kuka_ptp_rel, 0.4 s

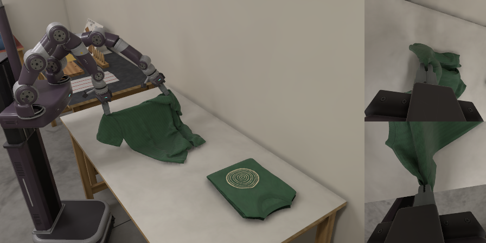R joints -31 30 8 118 2 20 -7, 370 -3 237, 5 5 -100, 59 -81 -1, 3. L joints 0 45 24 61 -15 22 48, 665 213 238, 46 10 -88, 54 -82 19, 5. Torso joints 828. Base. Camera 944 -1673 1137, -9 86 -50, 100 7 -6

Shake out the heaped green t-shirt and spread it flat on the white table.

R: PTP_REL {A1 -6.92, A2 5.00, A3 2.31, A4 -2.12, A5 -3.17, A6 -4.25, A7 9.92}
R: GRIP(5.1)
L: PTP_REL {A1 4.59, A2 0.56, A3 2.13, A4 4.01, A5 8.89, A6 -5.93, A7 -11.36}
L: GRIP(6.1)
